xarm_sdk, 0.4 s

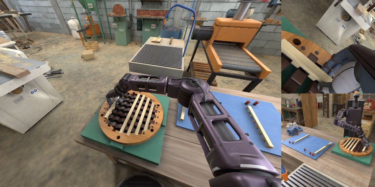R 504 163 78, 0 1 -100, 29 96 1, 12, tips 12 26 105, 20 51 105, 5 51 105, -8 36 47, -18 35 43. Base. Camera 133 1 531, 71 1 -70, 2 -100 0
arm.set_servo_cartesian([503.6, 162.5, 78.1, 179.6, -0.2, 163.3])
arm.set_gripper_position(127)
arm.move_thumb(12.3, 26.3, 104.6)
arm.move_index(20.2, 50.9, 105.2)
arm.move_middle(5.4, 50.8, 105.2)
arm.move_ring(-8.2, 36.3, 47.0)
arm.move_little(-18.5, 35.2, 43.1)
base.move(0.0, 0.0, 0.0)

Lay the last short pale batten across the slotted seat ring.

arm.set_servo_cartesian([503.5, 161.9, 75.1, 179.9, 0.3, 163.3])
arm.set_gripper_position(0)
arm.move_thumb(12.3, 29.3, 104.6)
arm.move_index(20.2, 49.9, 105.2)
arm.move_middle(5.4, 49.8, 105.2)
arm.move_ring(-8.3, 35.6, 46.7)
arm.move_little(-18.0, 34.4, 43.8)
